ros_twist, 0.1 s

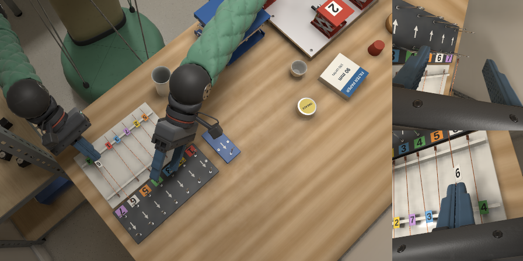R 684 -213 865, 67 23 -70, 19 -97 -14, 0. L 822 -78 933, 50 -64 -58, 12 -62 78, 70. Camera 994 -89 1734, -26 14 -96, 51 86 -1

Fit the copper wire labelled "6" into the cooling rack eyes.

right_twist: {linear: {x: 0.034, y: 0.004, z: 0.009}, angular: {x: 0.00, y: 0.00, z: 0.00}}
right_gripper: {position: 0.002}
left_twist: {linear: {x: 0.000, y: 0.000, z: 0.000}, angular: {x: 0.00, y: 0.00, z: 0.00}}
left_gripper: {position: 0.070}
